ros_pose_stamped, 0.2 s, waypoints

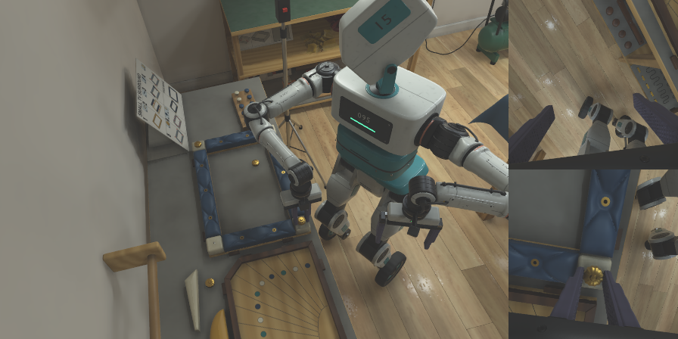R 433 -10 65, 0 0 -100, -88 48 0, 31. L 327 309 177, 0 0 -100, 60 -80 0, 128. Base. Camera 963 508 1242, -37 -53 -76, -74 66 -10
right_pose: {position: {x: 0.4329, y: -0.0097, z: 0.0649}, orientation: {x: -0.511, y: 0.860, z: 0.000, w: 0.001}}
right_gripper: {position: 0.0310}
left_pose: {position: {x: 0.3266, y: 0.3090, z: 0.1771}, orientation: {x: -0.949, y: -0.315, z: 0.001, w: 0.000}}
left_gripper: {position: 0.1280}
base: {forward: 0.0000, left: 0.0000, turn_left: 0.000}

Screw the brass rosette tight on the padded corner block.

right_pose: {position: {x: 0.4332, y: -0.0097, z: 0.0649}, orientation: {x: -0.422, y: 0.907, z: 0.000, w: 0.001}}
right_gripper: {position: 0.0000}
base: {forward: 0.0000, left: -0.0001, turn_left: 0.000}
